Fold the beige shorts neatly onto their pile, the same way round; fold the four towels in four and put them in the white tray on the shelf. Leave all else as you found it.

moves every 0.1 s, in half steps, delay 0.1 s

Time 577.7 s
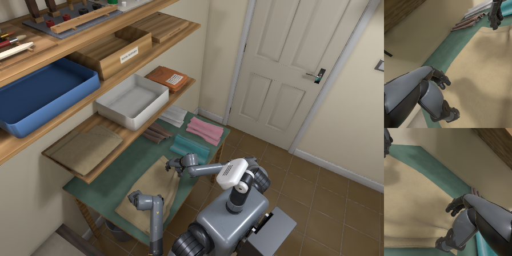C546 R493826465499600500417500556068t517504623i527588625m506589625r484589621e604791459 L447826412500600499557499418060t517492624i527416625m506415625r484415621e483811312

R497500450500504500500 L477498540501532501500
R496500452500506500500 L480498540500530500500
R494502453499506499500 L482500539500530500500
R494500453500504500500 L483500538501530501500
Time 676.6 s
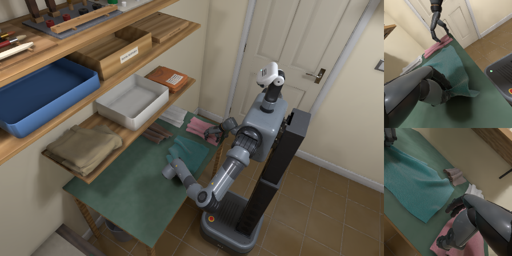C546 R558830542501600500406500533060t516508623i527585625m506585624r484585621e664762564 L499837464500600503466503406000t516449621i525434625m506431623r486440620e535749377

L499500499
L500500500
hold
hold
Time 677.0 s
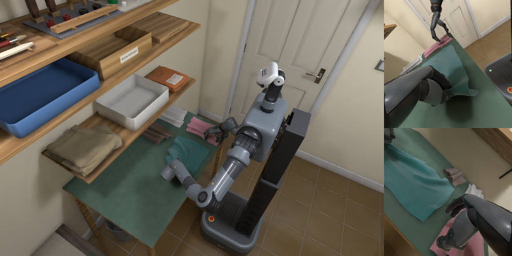C546 R558830542501600500406500533060t516508623i527585625m506585624r484585621e664762564 L499837462501600502466502406000t516449621i525434625m506431623r486440620e535748377

R489500485500500503500t500501500i500499500m500499500r500499500
R480502472m500500501r500495500
R477506467501500504500t501510500i500495500m500498500
R478508468501500504500t500502500i500498500m500498500r500498500
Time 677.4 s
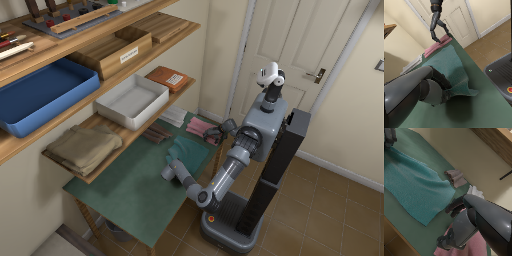C546 R555830538499600500406499533059t517509623i527584625m506585625r484583621e662765562 L499837463501600502466502406000t516449621i525434625m506431623r486440620e535748377

R480510470501500504500t500506500i500496500r500498500
R478510471501500504500t501516498i499490499m500493499r500499500
R480514472t500501500i500499500m500499500
R478516474500500503500t500496500i500501500m500498500
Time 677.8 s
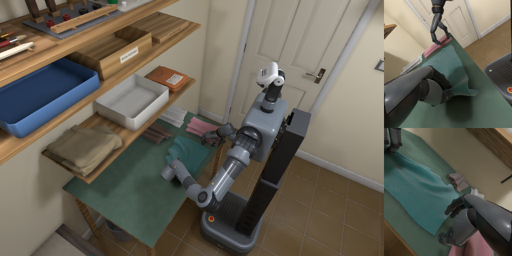C546 R551832531496600502406496533041t517521623i526577624m506580624r484580621e659770557 L499837463501600502466502406000t516449621i525434625m506431623r486440620e535748377

R481522474
R484526477
R489530485e483512491
R496532496e489506497
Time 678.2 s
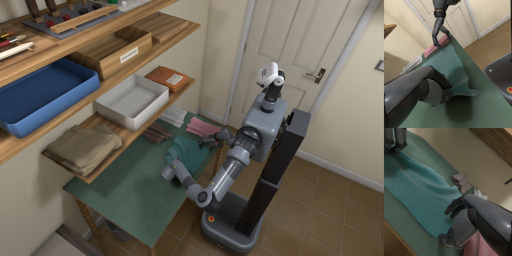C546 R547837526495600502406495533050t517514623i527580624m506580624r484580621e654775553 L499837462501600502466502406000t516449621i525434625m506431623r486440620e535748377

R500522500
hold
hold
hold
hold
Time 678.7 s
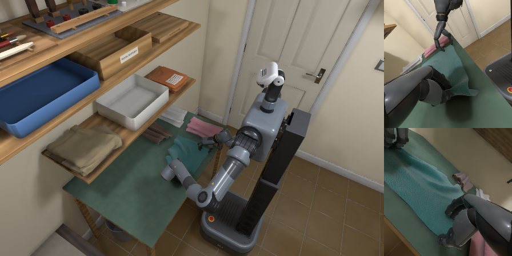C546 R546841526495600502406495533050t517513623i527580624m506580624r484580621e653776552 L499837462501600502466502406000t516449621i525434625m506431623r486440620e535748377

hold
R503500500
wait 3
R500502500
R500504500
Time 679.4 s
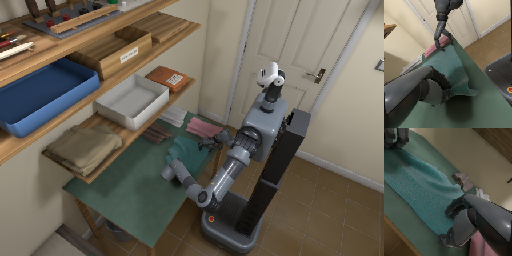C546 R547841526495600501406495533050t517513623i527580624m506580624r484580621e653775552 L499837463501600502466502406000t516449621i525434625m506431623r486440620e535748377

R500504500
R500506500
R500506500
R499506501
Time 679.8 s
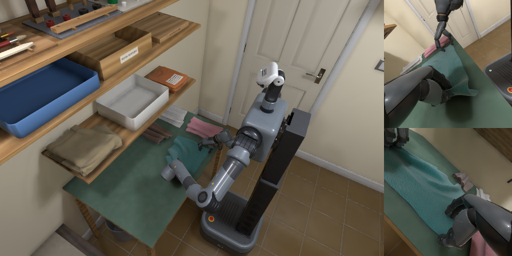C546 R547842526495600501406495533050t517513623i527580624m506580624r484580621e653776552 L499837463501600502466502406000t516449621i525434625m506431623r486440620e535748377

R500506500
R500506500
Rt500501500
Rm500501500
hold
Rt501501501
Rt501502501
Rt501505500i500495500m500495500r500495500
hold
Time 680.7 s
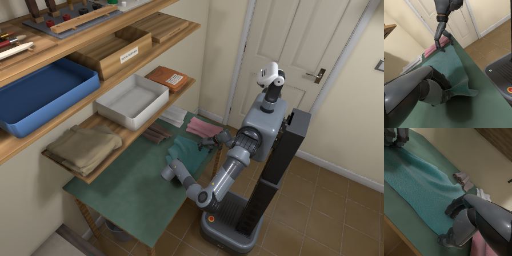C546 R547842526495600501406495533050t516513624i527580624m506580624r484580621e653776552 L499837462501600502466502406000t516449621i525434625m506431623r486440620e535748377

Rr500495500
Rt500505500i500495500m500495500r500495500
Rm500495500r500495500
R501504501t501501500i500495500r500495500
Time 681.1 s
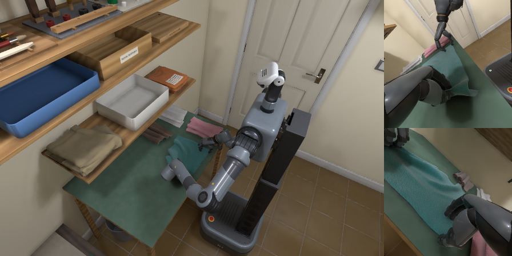C546 R547842526495600501406495533044t516513624i526574625m506574624r485574621e653776552 L499837462501600502466502406000t516449621i525434625m506431623r486440620e535748377

Ri500495500m500495500r500495500
Ri500495500m500495500r500495500
R500506500i500495500m500495500r500495500
Ri500495500m500495500r500495500
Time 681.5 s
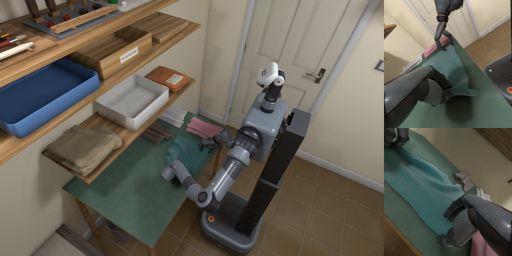C546 R547842526495600501406495533040t517513623i526569625m506570625r486568621e653776552 L499837463501600502466502406000t516449621i525434625m506431623r486440620e535748377

R501506501i500495500m500494500r500495500
Ri499495500m500494500r500495500
Ri499494500m500494499r500495500
Ri499494500m500493499r500495500
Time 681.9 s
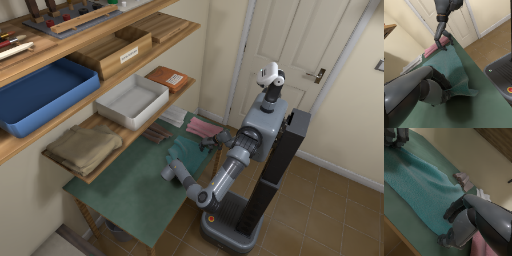C546 R546842526495600501406495533036t516512624i525565625m506566626r486562621e653776552 L499837462501600502466502406000t516449621i525434625m506431623r486440620e535748377

Ri499493499m500493499r500495500
Rt500502500i499492499m500494499r500495500
Ri499492499m500494499r500495500
Rm500494499r500495500
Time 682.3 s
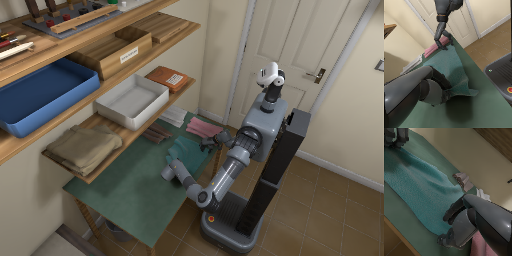C546 R546842526495600501406494533031t517512624i525559625m506560625r487556621e653776552 L499837462501600502466502406000t516449621i525434625m506431623r486440620e535748377

Ri499493499m500495500r500495500
Ri499493499m500495500r500495500
Ri499493499m500494500r500495500
R504508499i499493498m500494499
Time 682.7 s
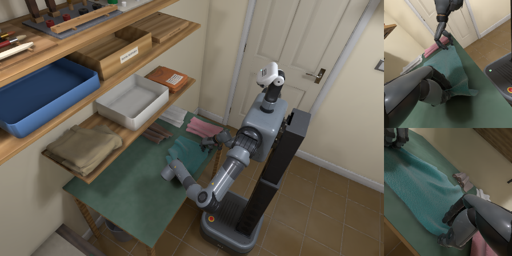C546 R546842526494600502406494533025t517513624i524553625m506556625r487550621e653776552 L499837463501600502466502406000t516449621i525434625m506431623r486440620e535748377

Rt501512499i500495498m500497498
Rt502526496i499489496m500494497
Rt503536491i499483493m500492496
Rt503535489i498480491m500489496
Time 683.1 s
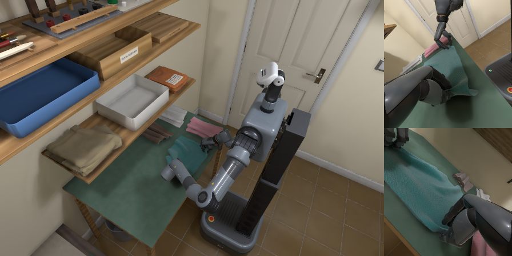C546 R546842526494600502406494533009t517525623i524548624m506552624r487547621e653776552 L499837463501600502466502406000t516449621i525434625m506431623r486440620e535748377

Rt503531489i499482490m500488495
Rt503531488m500488495
R503506500t503532488m500487495
hold
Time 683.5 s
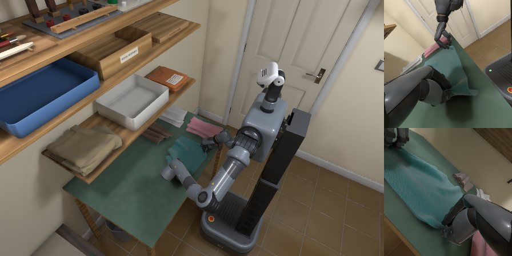C546 R546842526495600502406494533003t518529623i524548624m506550624r487547621e653776552 L499837463501600502466502406000t516449621i525434625m506431623r486440620e535748377

hold
Rt503532487
hold
R503506500
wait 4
R503490509 L503502506501500499500
R504474516500502497500 L507506513
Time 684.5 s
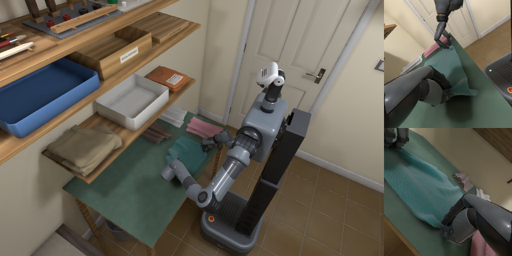C546 R546841526495600502406495533002t518529623i524548624m506548625r487547621e653776552 L499837463501600503466503406000t516449621i525434625m506431623r486440620e535748377

R502470523 L511508520
R506474527 L515506525
R512482536 L520508530
R516490537 L520508533
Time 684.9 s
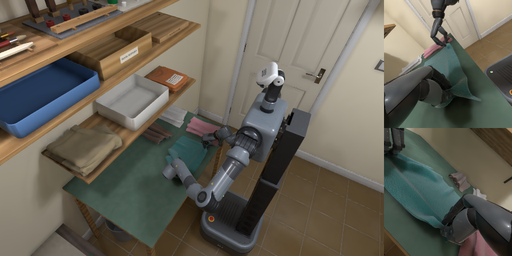C546 R547836531496600502406495534002t518529623i524548624m506548625r487547621e655774555 L501838467501600503466503406000t516449621i525434625m506431623r486440620e535751379

R510494526 L512504524
hold
L500500500
hold
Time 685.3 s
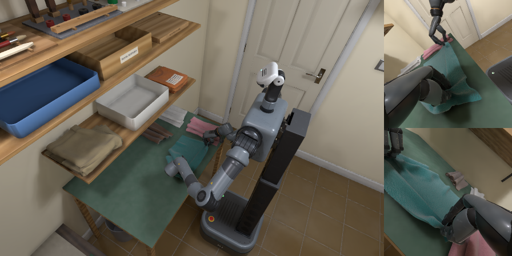C546 R549835536496600502406496534002t518529623i524548624m506548625r487547621e657771558 L504839471501600503466503406000t516449621i525434625m506431623r486440620e534753381

hold
hold
Lt505481490i499518494m500504499r500499500
Lt502503499i500505498m500498500r499491501
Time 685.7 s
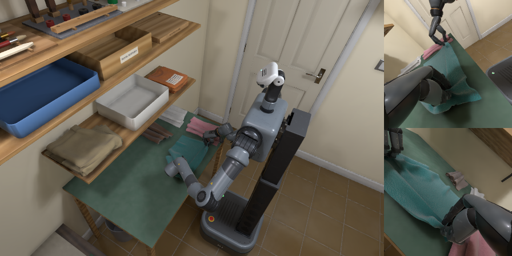C546 R549835535496600502406496534002t518529623i524548624m506548625r487547621e657771558 L504839471501600503466503406000t516449621i525434625m506431623r486440620e535753381

Lt502526503i501491500m500492501r499485501
Lt502532503i501486500m500490501r498482501
Lt501537502i502484500m500491501r499488500
L501500501t500521500i501491500r499493500
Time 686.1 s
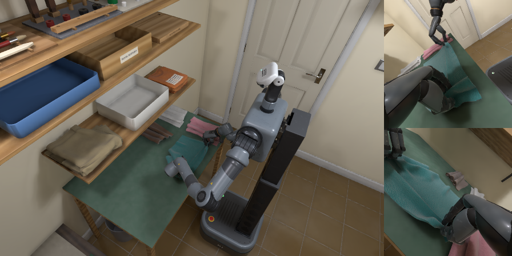C546 R549835535496600502406496534002t518530623i524548624m506548625r487547621e657771558 L504839471501600503466503406033t517473624i526425625m506423624r485424621e535753381

Lt499509500i500497500
Li500501500
L500500500t500499500
Lt500499500
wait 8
R500496500500500503500 L500472497501492499500
